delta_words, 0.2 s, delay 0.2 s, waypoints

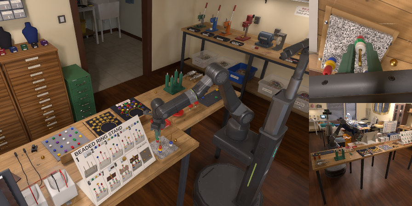R 31 978 1080, 0 100 0, 42 0 91, 18. Base. Camera 1065, 1 56 83, 100 -1 0

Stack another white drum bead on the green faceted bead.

R up 2 tipaway 0 open 9 B500500500
